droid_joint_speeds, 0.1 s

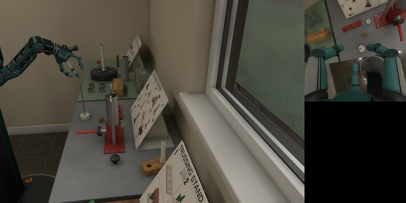R joints -11 -8 141 34 -74 138, 412 146 297, 44 22 -87, -45 -79 -42, 66, tips 0 -41 153, 36 21 153, -36 21 152. Torso joints 845. Base. Camera 934 -1087 766, -8 89 -45, 100 9 1

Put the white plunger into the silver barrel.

[-0.11, -0.13, -0.25, 0.01, 0.42, -0.17, 0.70, 0.000, 0.032, 0.000, -0.025, -0.011, 0.001, 0.024, -0.016, 0.000, 0.000, 0.000, 0.000, 0.00]
